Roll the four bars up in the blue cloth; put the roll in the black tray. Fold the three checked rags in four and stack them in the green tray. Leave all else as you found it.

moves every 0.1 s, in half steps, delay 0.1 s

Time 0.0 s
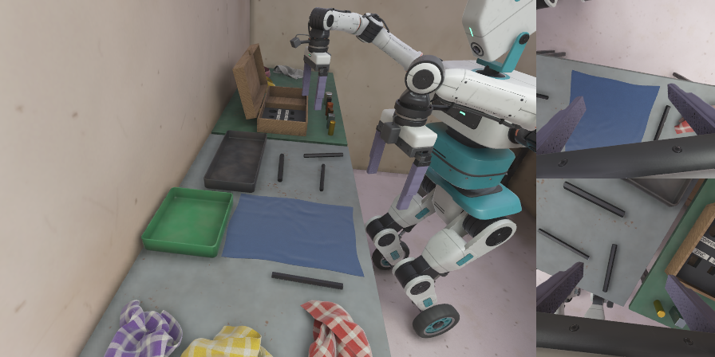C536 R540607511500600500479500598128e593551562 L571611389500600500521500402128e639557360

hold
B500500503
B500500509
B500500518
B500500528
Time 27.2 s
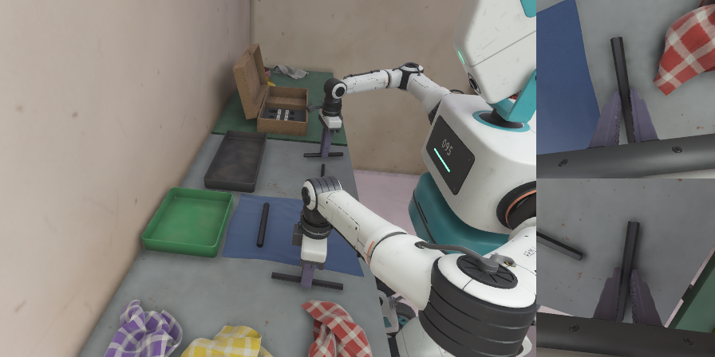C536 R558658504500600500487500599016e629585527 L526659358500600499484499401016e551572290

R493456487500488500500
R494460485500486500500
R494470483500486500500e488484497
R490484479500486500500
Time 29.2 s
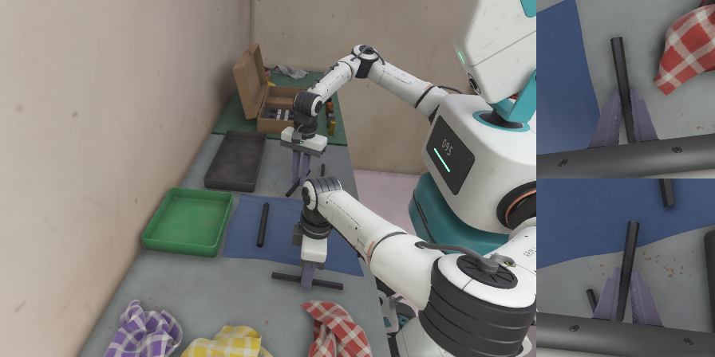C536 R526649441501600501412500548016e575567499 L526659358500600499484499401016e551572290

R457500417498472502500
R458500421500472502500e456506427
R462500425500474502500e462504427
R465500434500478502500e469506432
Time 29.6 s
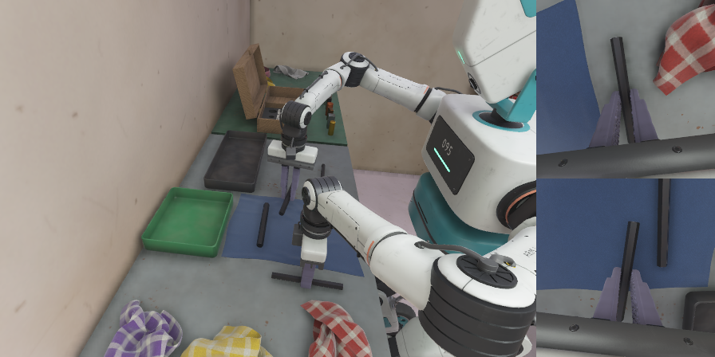C536 R517649422501600500404500528016e563569483 L526659358500600499484499401016e551572290

R468500440500482502500e476510441
R474500449500484500500e482510448
R477500457500486500500e485508452
R483500470500490502500
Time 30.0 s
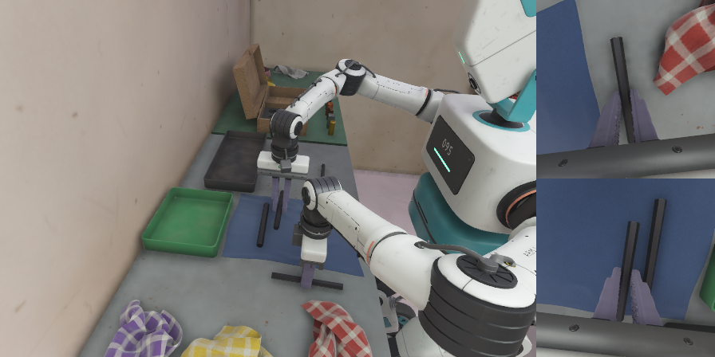C536 R510650410501600500401501515016e557571469 L526659358500600500484500401016e551572290

R488500479
R493502487498498500500
R497508492
R497514494
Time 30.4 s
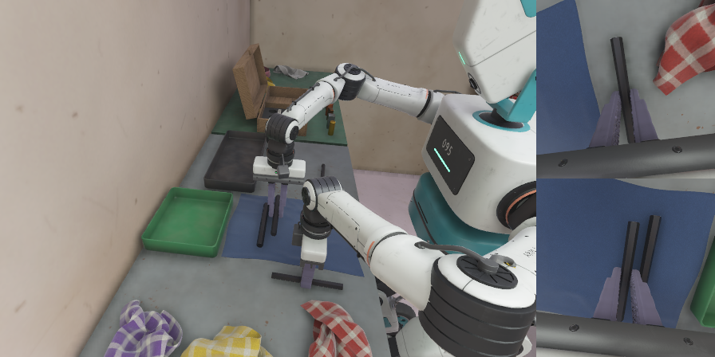C536 R508650406501600500401501511016e556572463 L526659358500600500484500401016e551572290

R497516494
R498520496
R498522496
R498520498
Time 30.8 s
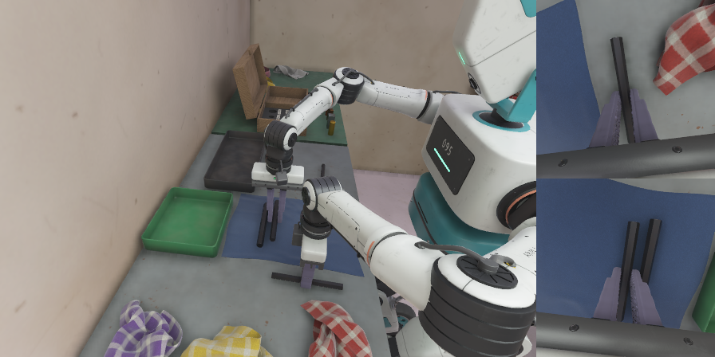C536 R508655405501600500401501511016e555575462 L526659358500600500484500401016e551572290

R498516498
R498514498
R498510498
hold
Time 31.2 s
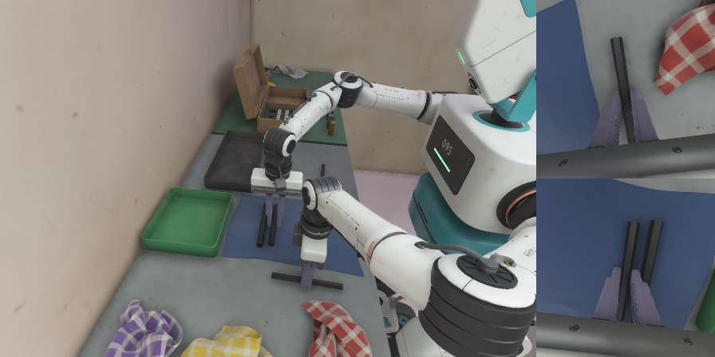C536 R507658404501600500401501511016e554577461 L526659358500600500484500401016e551572290

hold
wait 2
R502498500500500500506
hold
R500500500500500500510
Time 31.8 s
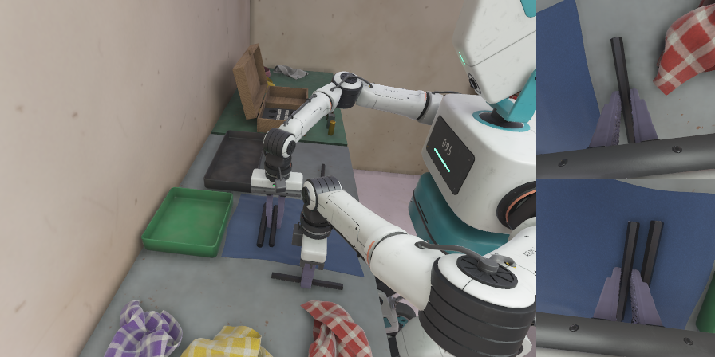C536 R507659404500600500401501511016e554577461 L526659358500600500484500401016e551572290

R498500500500500500504
R500500500
hold
hold
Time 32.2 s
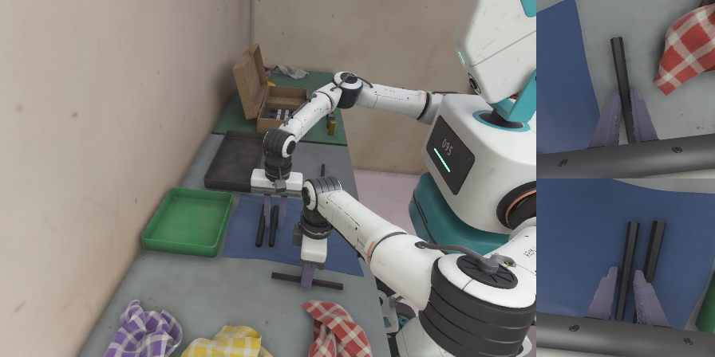C536 R507659404500600500401500511026e554577461 L526659358500600500484500401016e551572290

hold
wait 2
R500490500 L500492500
R500478500 L498482502
R500466500e504476500 L498466504
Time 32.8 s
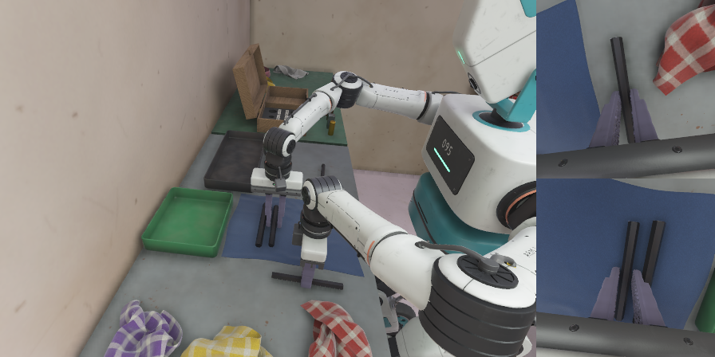C536 R507657404500600500401500511020e554577461 L526658358500600500484500401016e551572290

R500460498 L498458504
R500464498 L496452504e506476501
R502474500500500500503 L494454503e506476503
R505486507 L495464506e504482504
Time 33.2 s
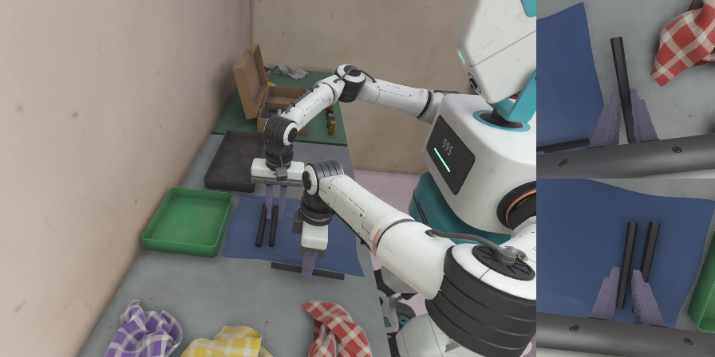C536 R507650404500600500401500511020e555573461 L525649358500600500484500401016e552568290

R509496513500500500504 L495476506e502488502
R515500524500502500500 L493486507500498500500
R522500535 L493494509500496500500
R531500544 L492500513500492500500
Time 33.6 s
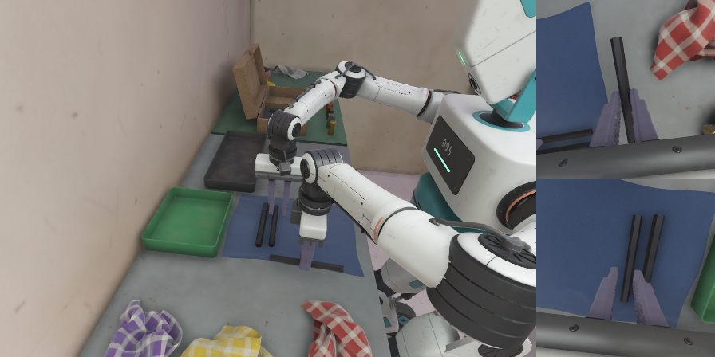C536 R510649408500600500401500511024e556571465 L523645360500600500485500401016e552566291

R536502552500502500504 L490500515500488500500
R542502561e527486565 L490498519500484500500
R547500566500502498500 L490498521500482500500
R553500570500502498500 L489500523502478502500
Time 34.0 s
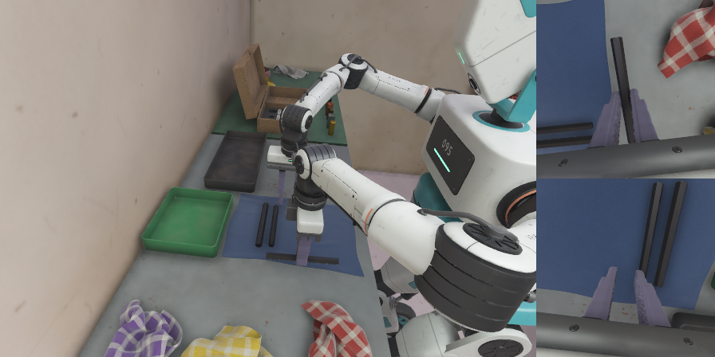C536 R518649420499600500401499513028e561569478 L521645363500600499495499400016e550565295

R552500574500504498503 L487500525502476502500
R554500576e550494572 L487498527500472500500
R556502579502502498500 L487498529500470500500
R556502577502502500500 L487500529500468500500
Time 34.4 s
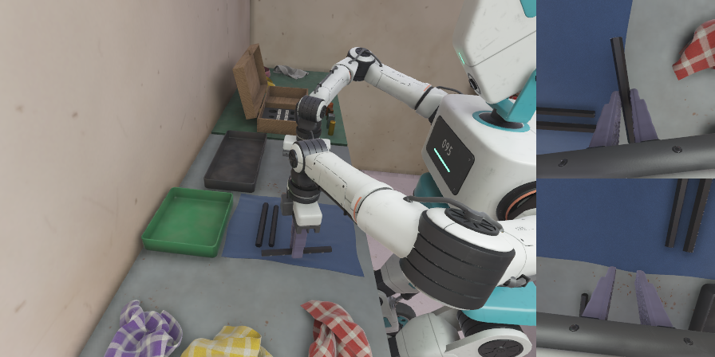C536 R530649436500600499401500515031e571568495 L519645369500600500514500401016e548565300

R554500574500504500504 L485500530500468500500
R550500572 L484500532500466500500
R549502570e565506549 L486500533500464502500
R543502561502502498500 L484500532500462502500
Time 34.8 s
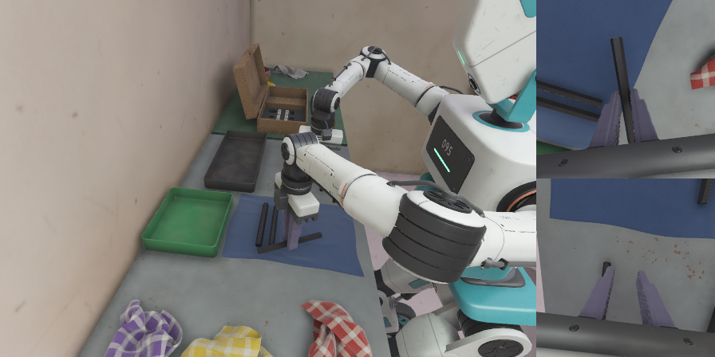C536 R541649452499600499401499517035e585569510 L515645376500600500539500408016e545565307

R540502555502502498503 L484498532502462500500e492492537
R533502548500502498500 L484500532502462500500
R528502539 L484500534500462500500
R519502526 L486500535500464500500
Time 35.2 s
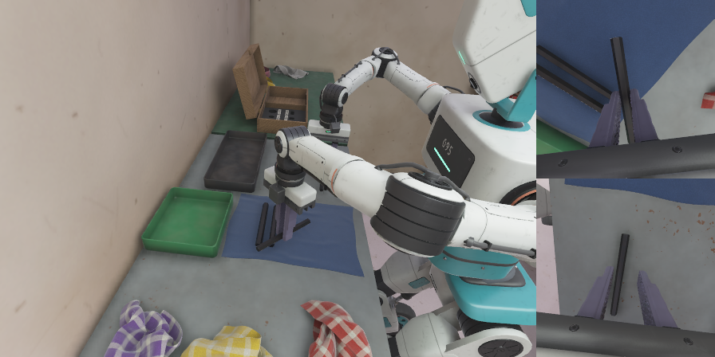C536 R549650463500600499402500518038e598571518 L512646383500600500564500423016e543564315

R512504517 L486500533500464502500
R505508509 L486500533502464502500
R502512502 L486500533502464500500
R500520500 L487500531500466500500
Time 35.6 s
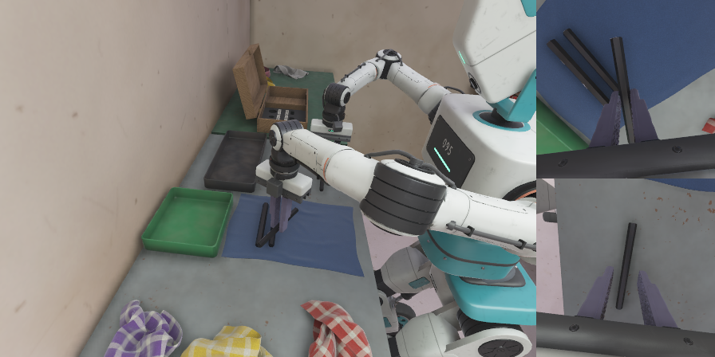C536 R551651466500600500402500518038e603573521 L509646390500600500582500443016e542564323

R500526500500502500496 L487502529500468500500
R500528500 L489502527500470500500
R500528498500500500494 L489500525500474500500
R500522500 L489500523500476502500
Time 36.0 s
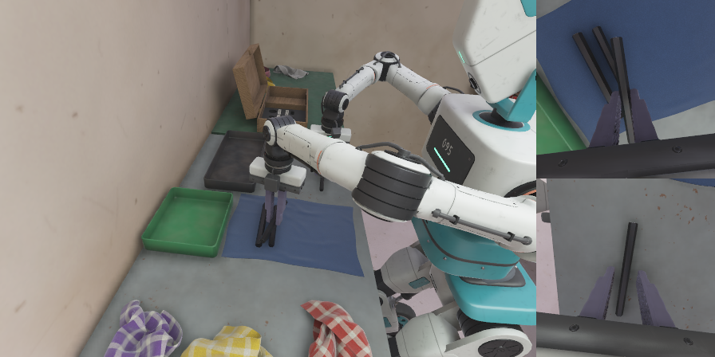C536 R552656466500600500402500519032e602575521 L506647396500600500594499465016e541565331

R500516500500500500490 L492500521500478502500
L494502519500480500500
R500502500500500500489 L494502515500484500500
L495502511502488500500
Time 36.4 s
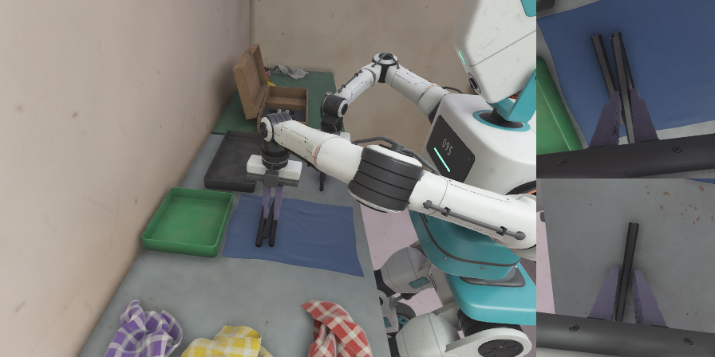C536 R551659466501600500402501519014e601576520 L504647401500600500598500480016e541566336

R500500500500500500493 L497502510502492500500
R500500500500500500493 L497506508500494500500
R500500500500500500493 L499510508500496500500
L499514506500496500500
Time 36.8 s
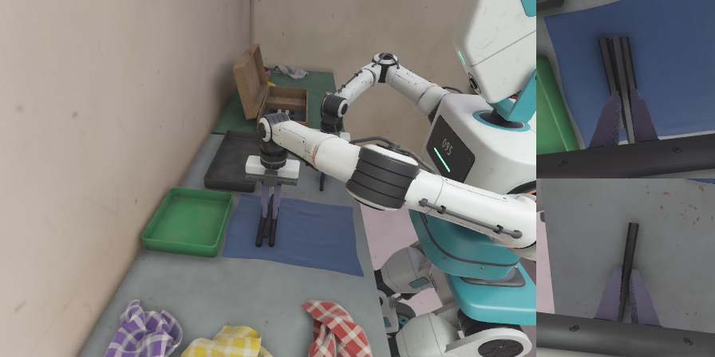C536 R551659466501600500402501519013e601576520 L504648403500600500599500486016e541568339

L497518506
L497522506500498500500
L500522504500498500500
L500516502
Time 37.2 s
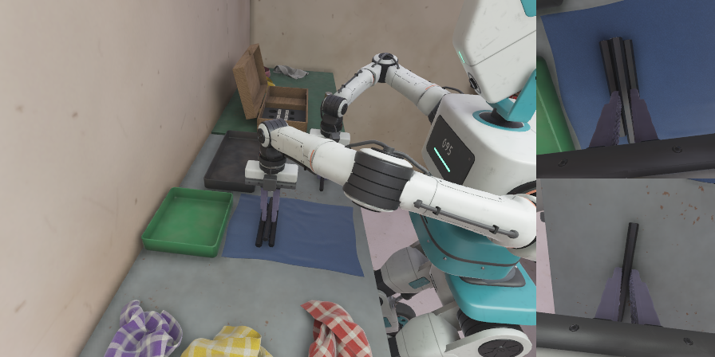C536 R551659466501600500402501519013e601576520 L503653404500600500599500488016e541570340

L500510502
hold
L500500500
hold
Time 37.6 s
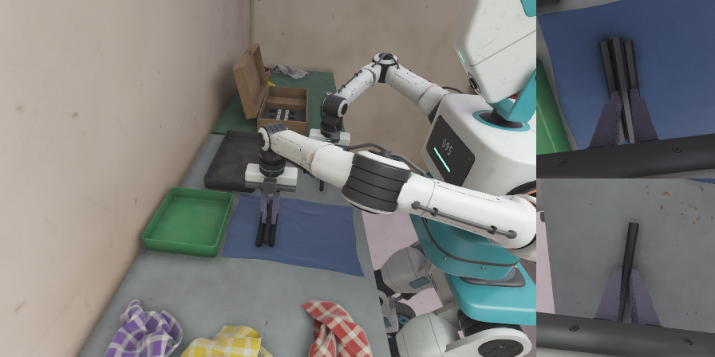C536 R551659466501600500402501519013e601576520 L503655404500600500599500489016e541572341

hold
L500500500
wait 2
L500500500500498500505
hold
L500500500500500500510
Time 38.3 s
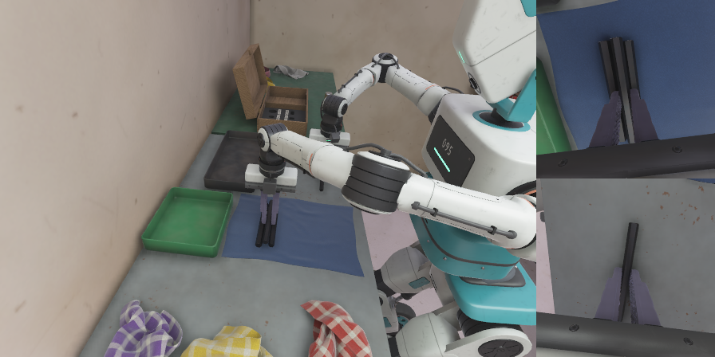C536 R551659466501600500402501519013e601576520 L503655404500600500599500489016e541572341

hold
hold
hold
hold
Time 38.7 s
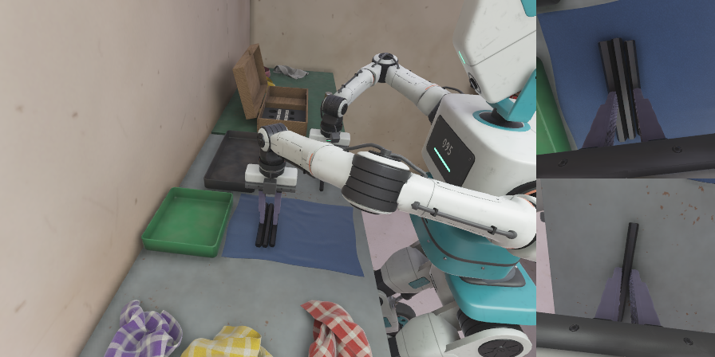C536 R551659466501600500402501519013e601576520 L503655404500600500599500489026e541572341

L502500500500500500492
hold
hold
hold
hold
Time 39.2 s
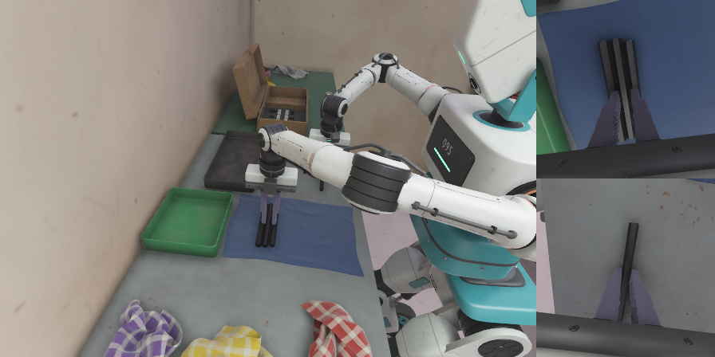C536 R551659466501600500402501519013e601576520 L503655404500600500599500489018e541572341

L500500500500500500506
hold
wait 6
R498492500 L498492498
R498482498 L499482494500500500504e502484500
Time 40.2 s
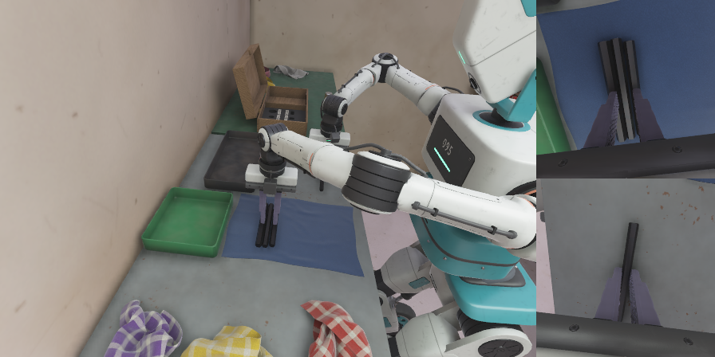C536 R551659466501600500402501519013e601576520 L503655404500600500599500489024e541572341

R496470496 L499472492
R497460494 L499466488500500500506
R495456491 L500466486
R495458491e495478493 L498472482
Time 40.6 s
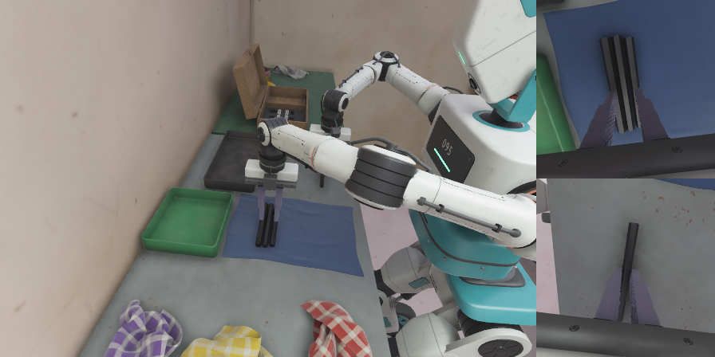C536 R551654466500600500402500519013e601575520 L503650403500600500599500489030e541568339

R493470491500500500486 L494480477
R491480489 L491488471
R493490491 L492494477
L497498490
